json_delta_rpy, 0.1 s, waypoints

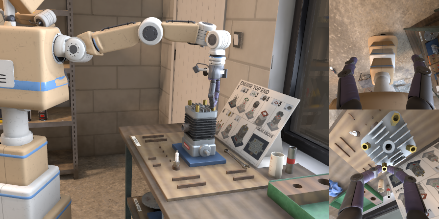R 26 -817 235, 0 0 -100, 98 -22 0, 8, tips 0 -12 146, 0 13 146. L 282 -30 212, 0 0 -100, 0 -100 0, 126, tips 0 75 146, 0 -74 147. Base. Camera -1159 -833 529, 95 16 -27, 18 -98 4

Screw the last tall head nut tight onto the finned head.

{"right": {"position": {"x": 0.2, "y": 0.8, "z": 1.2}, "rotation": {"roll": 0.2, "pitch": -0.2, "yaw": -42.4}, "grip": 0.00, "thumb": {"thumb_x": 0.0, "thumb_y": 12.1, "thumb_z": -5.6}, "index": {"index_x": 0.0, "index_y": -17.5, "index_z": -8.0}}, "left": {"position": {"x": -0.6, "y": 0.4, "z": 0.0}, "rotation": {"roll": -0.1, "pitch": 0.0, "yaw": 0.0}}, "base": {"forward": -0.7, "left": 0.5, "turn_left": 0.0}}
